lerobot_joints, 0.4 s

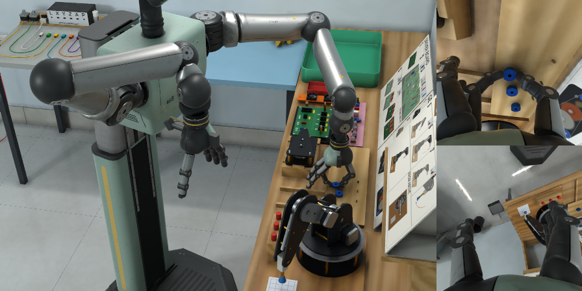R joints 159 51 -131 125 -84 40 61, 400 -296 396, 1 0 -100, 0 100 0, 126, tips 0 -75 145, 23 74 147, 0 74 147, -23 74 147. L joints 89 45 -116 94 -62 -2 -15, 524 279 22, 0 -2 -100, 90 44 -1, 19, tips 0 20 144, 23 -87 140, 0 -17 146, -23 -88 140. Torso joints 736. Camera 1134 -1301 1353, -46 68 -57, 84 54 -4
{"right_j1.pos": 158.6, "right_j2.pos": 51.2, "right_j3.pos": -131.0, "right_j4.pos": 125.0, "right_j5.pos": -83.8, "right_j6.pos": 40.3, "right_j7.pos": 60.8, "right_grip.pos": 100, "right_thumb_x.pos": 0.0, "right_thumb_y.pos": -75.3, "right_thumb_z.pos": 145.1, "right_index_x.pos": 23.0, "right_index_y.pos": 73.7, "right_index_z.pos": 146.7, "right_middle_x.pos": 0.0, "right_middle_y.pos": 73.7, "right_middle_z.pos": 146.7, "right_ring_x.pos": -23.0, "right_ring_y.pos": 73.6, "right_ring_z.pos": 146.7, "left_j1.pos": 88.8, "left_j2.pos": 44.6, "left_j3.pos": -115.7, "left_j4.pos": 93.8, "left_j5.pos": -62.4, "left_j6.pos": -1.9, "left_j7.pos": -15.2, "left_grip.pos": 15, "left_thumb_x.pos": 0.0, "left_thumb_y.pos": 19.9, "left_thumb_z.pos": 144.2, "left_index_x.pos": 23.0, "left_index_y.pos": -87.0, "left_index_z.pos": 140.1, "left_middle_x.pos": 0.0, "left_middle_y.pos": -16.5, "left_middle_z.pos": 145.5, "left_ring_x.pos": -23.0, "left_ring_y.pos": -87.5, "left_ring_z.pos": 140.2, "t1.pos": 736.2}

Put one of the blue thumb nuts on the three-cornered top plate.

{"right_j1.pos": 158.7, "right_j2.pos": 51.3, "right_j3.pos": -131.0, "right_j4.pos": 125.0, "right_j5.pos": -83.8, "right_j6.pos": 40.3, "right_j7.pos": 60.9, "right_grip.pos": 100, "right_thumb_x.pos": 0.0, "right_thumb_y.pos": -75.3, "right_thumb_z.pos": 145.1, "right_index_x.pos": 23.0, "right_index_y.pos": 73.6, "right_index_z.pos": 146.8, "right_middle_x.pos": 0.0, "right_middle_y.pos": 73.6, "right_middle_z.pos": 146.8, "right_ring_x.pos": -23.0, "right_ring_y.pos": 73.6, "right_ring_z.pos": 146.8, "left_j1.pos": 89.6, "left_j2.pos": 45.4, "left_j3.pos": -115.2, "left_j4.pos": 95.2, "left_j5.pos": -63.3, "left_j6.pos": -2.4, "left_j7.pos": -13.7, "left_grip.pos": 3, "left_thumb_x.pos": 0.0, "left_thumb_y.pos": 4.9, "left_thumb_z.pos": 138.2, "left_index_x.pos": 23.0, "left_index_y.pos": -77.8, "left_index_z.pos": 145.4, "left_middle_x.pos": 0.0, "left_middle_y.pos": 4.1, "left_middle_z.pos": 136.0, "left_ring_x.pos": -23.0, "left_ring_y.pos": -79.0, "left_ring_z.pos": 144.1, "t1.pos": 736.3}
